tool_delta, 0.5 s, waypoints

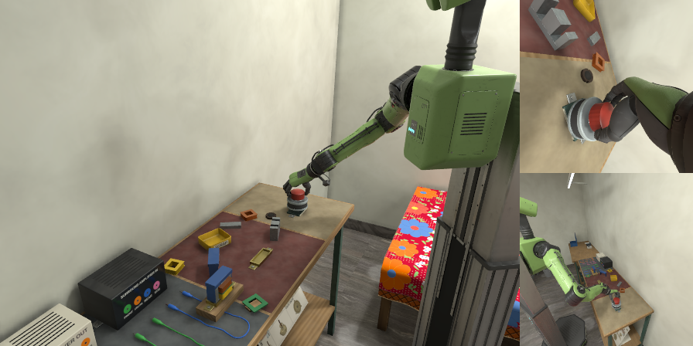R 153 728 1461, 4 88 48, -100 3 4, 53, tips 15 13 125, 24 81 126, 6 81 125, -10 43 56. Camera 816, 0 40 92, 100 1 0

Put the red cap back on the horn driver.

R498502501542507581485t501514498i499493499m500494499r500500500
